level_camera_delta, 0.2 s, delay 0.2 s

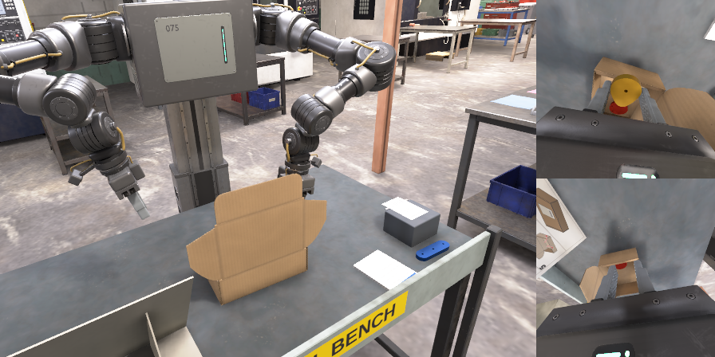R -319 428 716, 23 97 11, -45 0 89, 30. L 36 542 859, -15 99 -9, 52 0 -86, 49. Base. Camera 680, -2 45 89, 100 5 0

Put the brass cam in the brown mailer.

R500500500 L441534451499508500490 B500500500
